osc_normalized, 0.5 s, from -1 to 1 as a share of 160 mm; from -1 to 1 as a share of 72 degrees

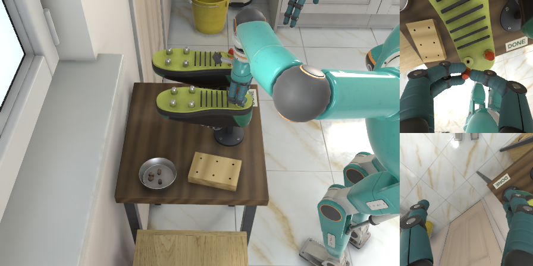R 420 -16 260, 0 0 -100, 0 100 0, 126, tips 0 -75 146, 12 74 147, -12 74 147. L 377 337 186, 0 0 -100, 27 -96 0, 5, tips 0 13 129, 12 -9 131, -12 -9 131. Base. Camera -38 994 971, 41 -48 -77, -76 -65 1

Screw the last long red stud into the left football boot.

[0.000, 0.000, 0.000, 0.000, 0.000, 0.000, -1.00, 0.000, 0.000, 0.000, 0.000, 0.000, 0.000, 0.000, 0.000, 0.000, 0.043, -0.010, -0.116, 0.000, 0.000, 0.000, 1.00, 0.000, -0.007, 0.000, 0.000, 0.000, 0.000, 0.000, -0.006, 0.006, 0.000, 0.000, 0.000]
